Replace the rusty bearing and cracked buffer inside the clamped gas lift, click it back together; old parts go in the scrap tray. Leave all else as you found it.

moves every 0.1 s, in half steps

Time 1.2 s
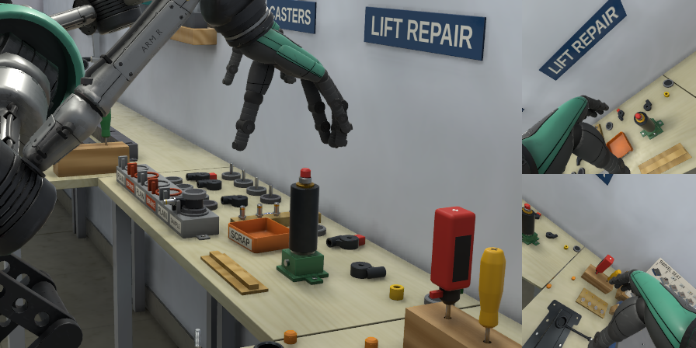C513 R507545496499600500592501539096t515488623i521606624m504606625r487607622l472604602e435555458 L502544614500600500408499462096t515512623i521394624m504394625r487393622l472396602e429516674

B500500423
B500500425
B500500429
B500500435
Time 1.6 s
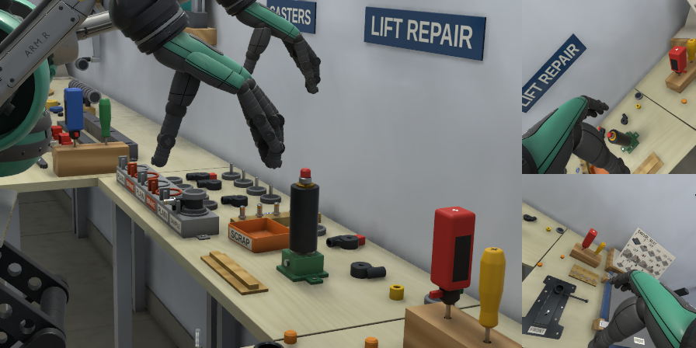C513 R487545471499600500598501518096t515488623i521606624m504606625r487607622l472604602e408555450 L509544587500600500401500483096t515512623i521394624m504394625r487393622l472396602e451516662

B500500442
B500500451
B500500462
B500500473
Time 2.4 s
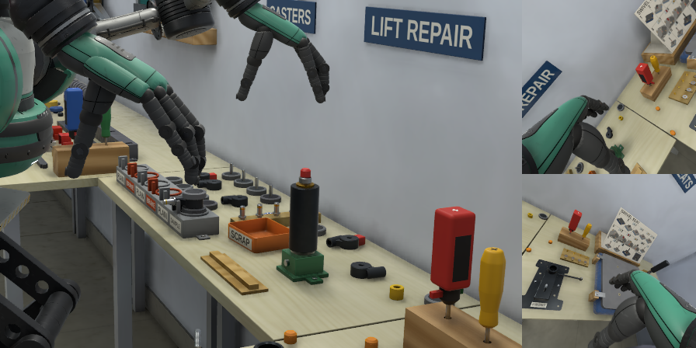C513 R470545457499600500600501502096t515488623i521606624m504606625r487607622l472604602e386555448 L509544568500600500400500499096t515512623i521394624m504394625r487393622l472396602e466516649

hold
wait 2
Li499500500m500513500r500505501
Li497500500m500539491r500528499l501515506
Li495500500m501556468r501560477l505546502
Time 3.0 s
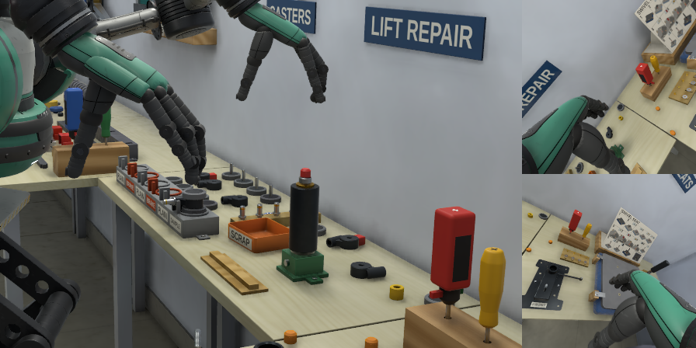C513 R470545457499600500600501502096t515488623i521606624m504606625r487607622l472604602e386555448 L509544568500600500400500499095t515512623i520394624m504410624r487402623l472399604e466516649

Li495500500m502547454r502559452l507563478
Lm502523460r504534448l506547454
Lr503508467l504520458
Lm500501492r500500488l501501480
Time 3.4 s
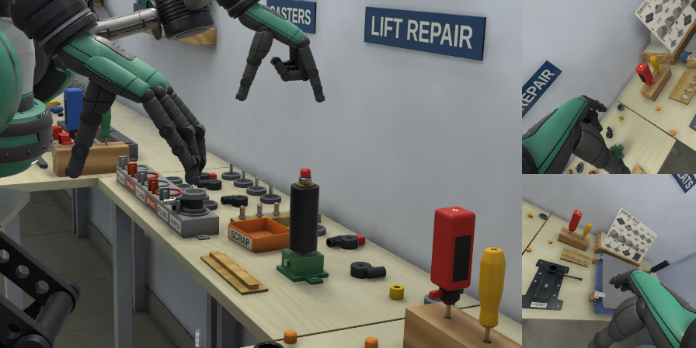C513 R470545457499600500600501502096t515488623i521606624m504606625r487607622l472604602e386555448 L509544568500600500400500499072t515512623i515395624m506456576r490460570l479462567e466516649

Ll500499493
Lm500500499r499500499l500499497
Lr500500499
Ri499500500m500495500r500499500
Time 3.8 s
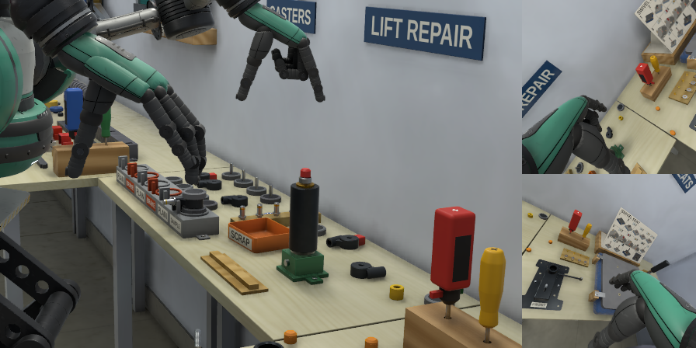C513 R470545457499600500600501502096t515488623i521606624m504606625r487607622l472604602e386555448 L509544568500600500400500499072t515512623i515395624m506456574r490460566l478461560e466516649

Ri497500500m500471496r500482501l500495503
Ri495500500m501446477r501452490l503467506
Ri495500500m502447460r502437461l507440489
Rm502468455r502456449l507442460
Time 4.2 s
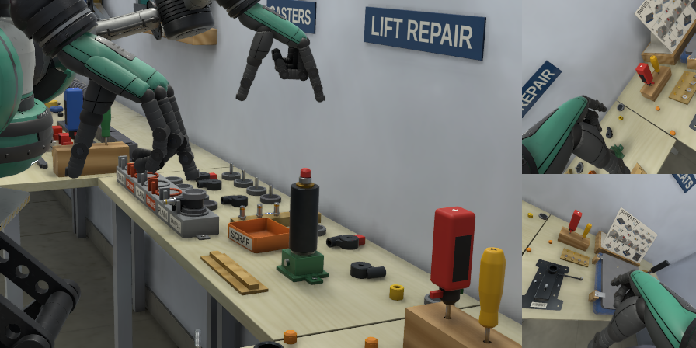C513 R470545457499600500600501502074t515488623i516605624m505548595r489547598l477556602e386555448 L509544568500600500400500499072t515512623i515395624m506456574r490460566l478461560e466516649

Rr501482461l502470454
Rr501498480l500494469
Rm500500496l501502489
Rm500500499r500500495l501500496
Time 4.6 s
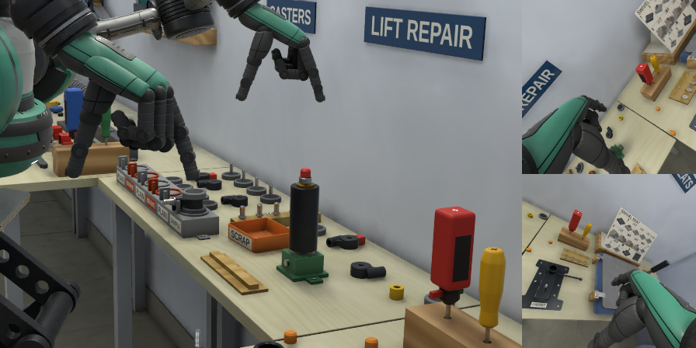C513 R470545457499600500600501502072t515488623i515605624m506544575r490540568l478539561e386555448 L509544568500600500400500499072t515512623i515395624m506456574r490460566l478461560e466516649

Rr500500498
Rl500500499
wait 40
L497500500497502502500
L493502497495504506500
L489502498491506509500e501518509
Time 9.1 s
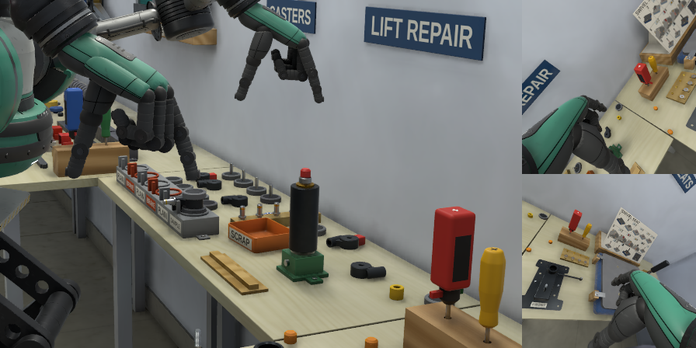C513 R470545457499600500600501502072t515488623i515605624m506544575r490540566l479539560e386555448 L509544567497600498400497500072t515512623i515395624m506456574r490460566l478461560e466517649

L486502498486508512500e502528513
L484504499483508514500e501538519
L483502500480510517500e502544516
L481498504476512517500e498548521
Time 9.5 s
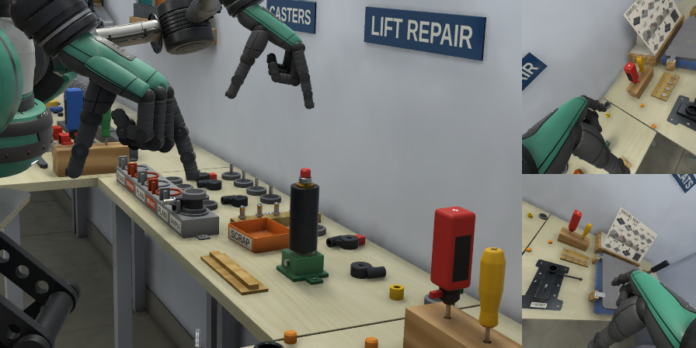C513 R470545457499600500600501502072t515488623i515605624m506544575r490540566l479539560e386555448 L505545566487598486401488507072t515512623i515395624m506456574r490460566l478461560e466525652

L481496508473514517500e494554526
L480494514469514519500e491558529
L481492521468512520500e486564532
L484488529464512518500e480568534
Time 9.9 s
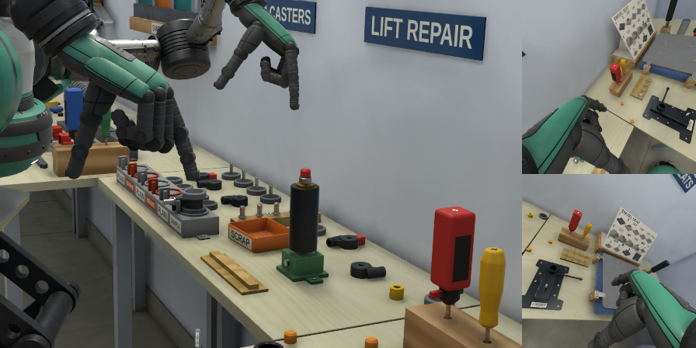C513 R470546457499600500600501502072t515488623i515605624m506544575r490540566l479539560e386555448 L500543569471590467405477521072t515512623i515395624m506456574r490460566l478461560e464537659

L486486539462512515500e474570536
L487486551460510513500e466572539
R498498501 L489484561459506512500e459570539
L490484573461504511500e452568539
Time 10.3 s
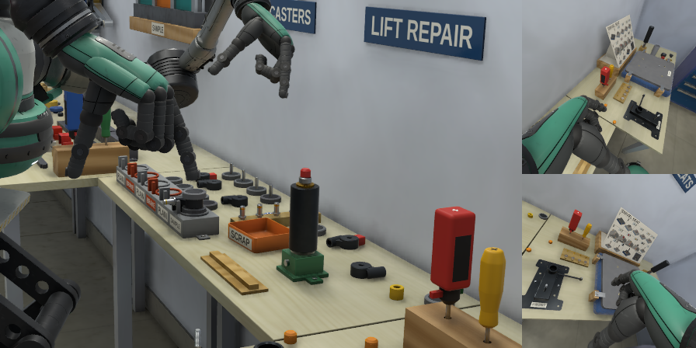C513 R470545457499600500600501502072t515488623i515605624m506544575r490540566l479539560e386555448 L497539578460574445409476534072t515512623i515395624m506456574r490460566l478461560e457553667

L489486581462502505500e443564540
L486486588464500501500e436560541
L484486595467496499500e430552540
L482488599470494496500e423544540
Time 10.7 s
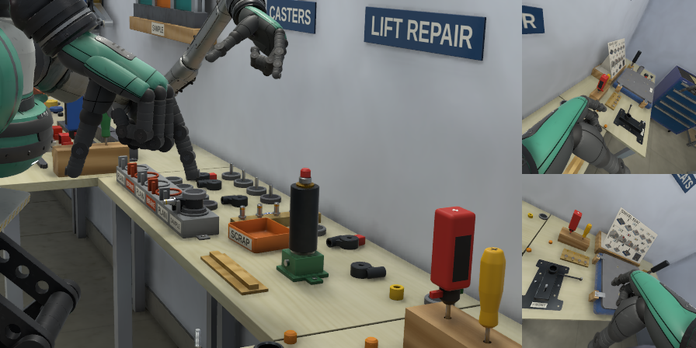C513 R470545457499600500600501502072t515488623i515605624m506544575r490540566l479539560e386555448 L495535596459556427409484539072t515512623i515395624m506456574r490460566l478461560e443565676

L474488599473492492500
L468488596478492489500
L464490591484492487500e418516536
L466494580492490486500e419506535
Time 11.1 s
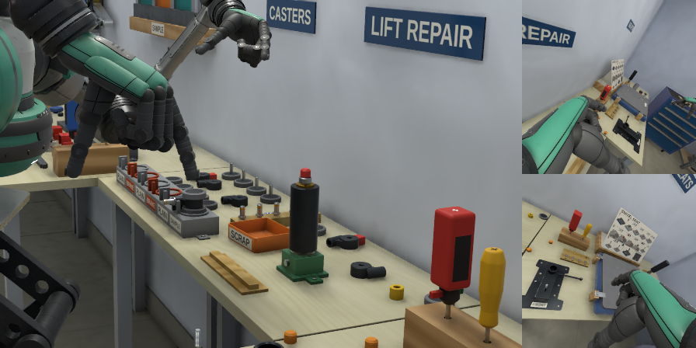C513 R470545457499600500600501502072t515488623i515605624m506544575r490540566l479539560e386555448 L489532617469545416406498534072t515512623i515395624m506456574r490460566l478461560e425572685

L470510572507486485500e424502527
L477530565520484486500e431500520
L483548563530482486500e433500516
L487556561536480489500e435498512
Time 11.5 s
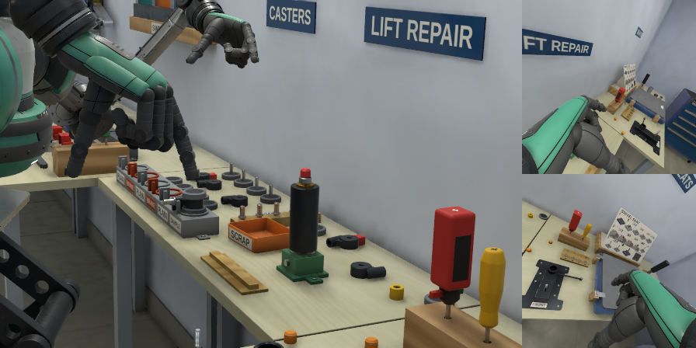C513 R470545457499600500600501502072t515488623i515605624m506544575r490540566l479539560e386555448 L485538632485557419403506522072t515512623i515395624m506456574r490460566l478461560e409572690

L486554559539482492500e439490511
L484548558541484493500e442484512
L480544555541488493500e446482511
L480536551541490496500e454480511
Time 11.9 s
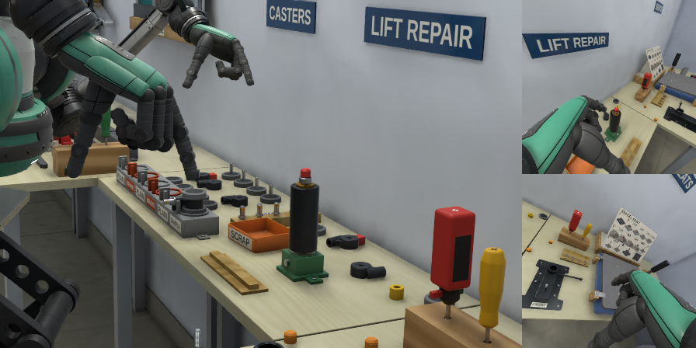C513 R470545457499600500600501502072t515488623i515605624m506544575r490540566l479539560e386555448 L482550645499579438401508512072t515512623i515395624m506456574r490460566l478461560e396570692

L482530547539490497500e460478509
L482524544538492498500e463476507
L482520540534494500500e467476506
L483514534532496500500e473476507
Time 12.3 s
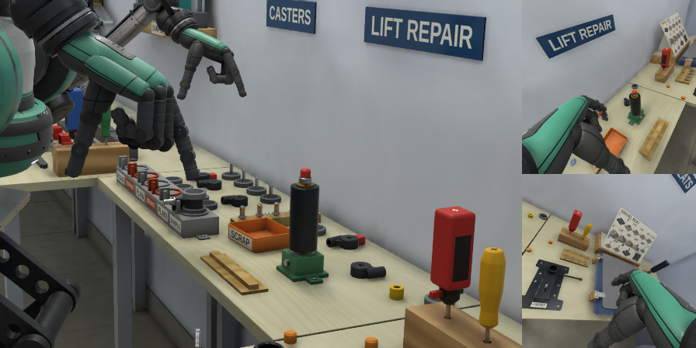C513 R470545457499600500600501502072t515488623i515605624m506544575r490540566l479539560e386555448 L478556656503593462401507508072t515512623i515395624m506456574r490460566l478461560e388565693

L485512530530498501500e477478506
L487508526526498502500e479482505
L489504522522500499500e482484503
L491504519518500502500e486486505
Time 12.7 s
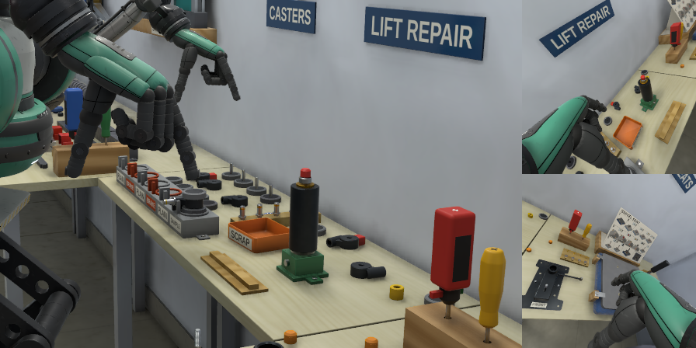C513 R470545457499600500600501502072t515488623i515605624m506544575r490540566l479539560e386555448 L475559663504598481400506508072t515512623i515395624m506456574r490460566l478461560e383562694

L492502513516500501500e491486504
L494502509510500500500e496490501
hold
L500500503
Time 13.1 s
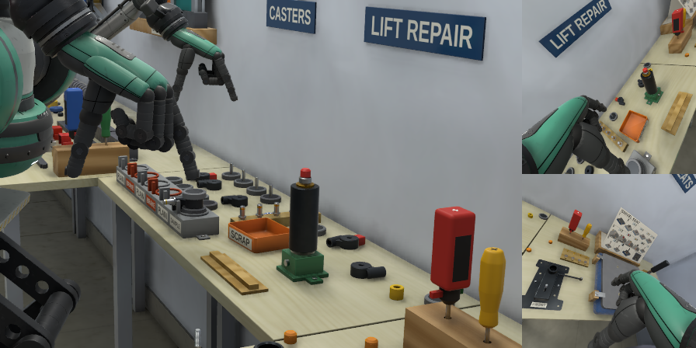C513 R470545457499600500600501502072t515488623i515605624m506544575r490540566l479539560e386555448 L474559665504599489400505508072t515512623i515395624m506456574r490460566l478461560e382560695

L500500500500500500500
L500500500
hold
hold
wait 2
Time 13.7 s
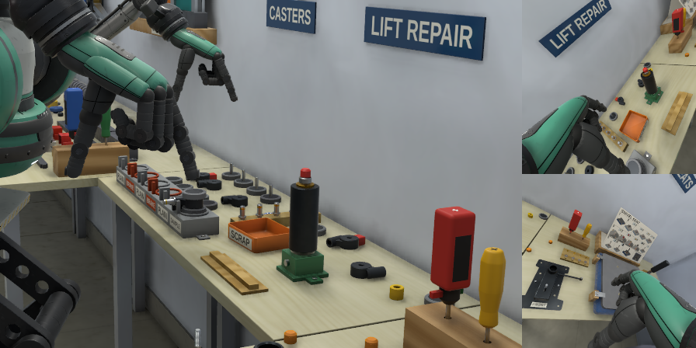C513 R470545457499600500600501502072t515488623i515605624m506544575r490540566l479539560e386555448 L474559665504599489400505508072t515512623i515395624m506456574r490460566l478461560e382560695

R502502499502500499500
R504504499504500499500
R507508500507502500500e504510502
R508512501509502499500e508516504
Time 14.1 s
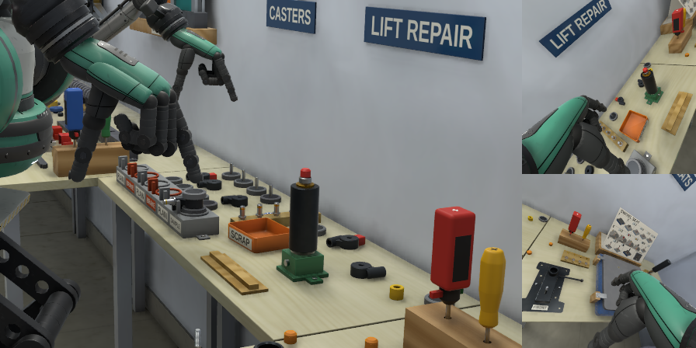C513 R471547457500600504600500502072t515488623i515605624m506544575r490540566l479539560e386556448 L474559665504599489400505508072t515512623i515395624m506456574r490460566l478461560e382560695

R511516502512502499500e506522505
R517520503514504500500e509524506
R521524505517504500500e515524507
R523526508520502501500e516528508
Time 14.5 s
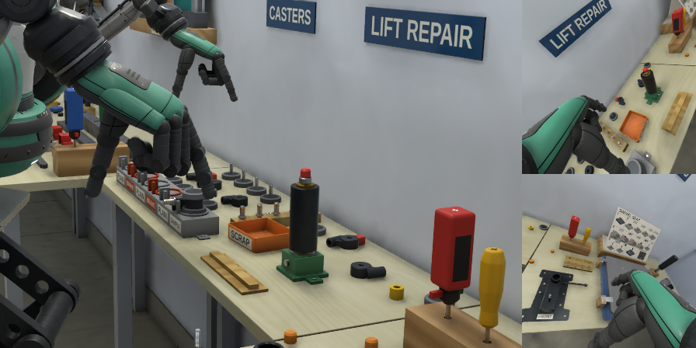C513 R475551458500599515600500499072t515488623i515605624m506544575r490540566l479539560e389561450 L474559665504599489400505508072t515512623i515395624m506456574r490460566l478461560e382560695

R529530514522502499500e520532511
R535532519523502498500e526536513
R540532526526500499500e530538515
R546532534526498499500e536538516
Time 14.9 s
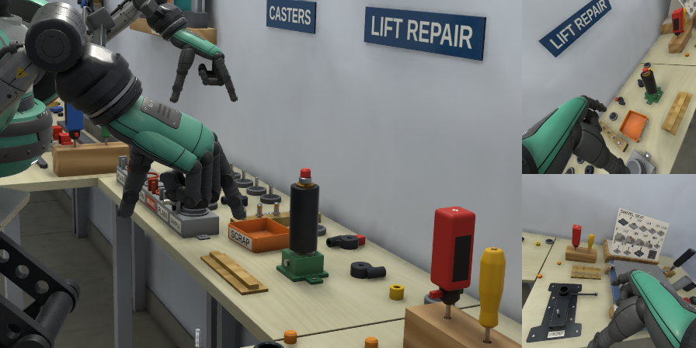C513 R483558463501594533600499499072t515488623i515605624m506544575r490540566l479539560e394568452 L474559665504599489400505508072t515512623i515395624m506456574r490460566l478461560e382560695

R551530545527498500500e543536519
R556528556527496500500e549536521
R562524567527492500500e555534525
R565522579527490500500e561532528
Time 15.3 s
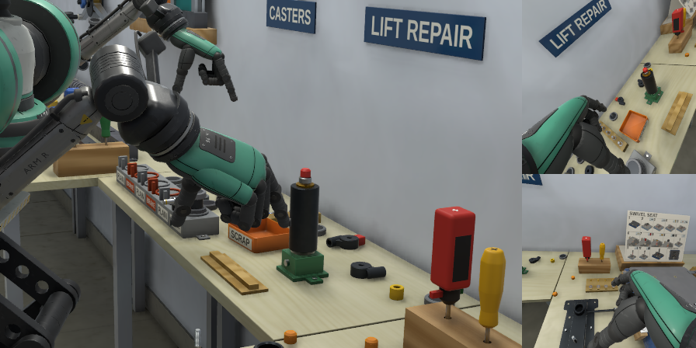C513 R495564476498585552600500503072t515488623i515605624m506544575r490540566l479539560e405575456 L474559665504599489400505508072t515512623i515395624m506456574r490460566l478461560e382560695

R567514592526488502500e568526530
R568508604524486503500e573520534
R568500616521486502500e577512536
R564494629517484503500e580506541
